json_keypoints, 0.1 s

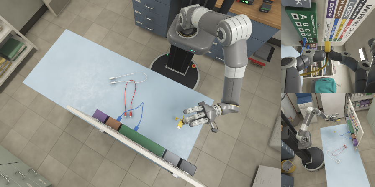R 648 206 340, 72 -68 13, -10 9 99, 5, tips 0 -17 158, 30 100 173, 0 11 161, -30 100 173. Base. Camera 822 112 1162, -25 -19 -95, -46 88 -6
{"arm": {"points": [561.3, 287.3, 324.2, 649.2, 204.7, 327.3, 646.7, 206.9, 352.5], "thumb": [0.0, -17.4, 158.2], "index": [30.3, 100.1, 173.4], "middle": [0.0, 11.2, 160.7], "ring": [-30.3, 100.0, 173.4]}, "base": [0.0, 0.0, 0.000]}

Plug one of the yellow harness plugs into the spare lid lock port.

{"arm": {"points": [548.4, 296.5, 317.0, 635.6, 213.6, 322.8, 633.7, 215.4, 342.7], "thumb": [0.0, -13.5, 155.7], "index": [30.3, 99.7, 173.8], "middle": [0.0, 5.6, 157.9], "ring": [-30.3, 99.6, 173.8]}}
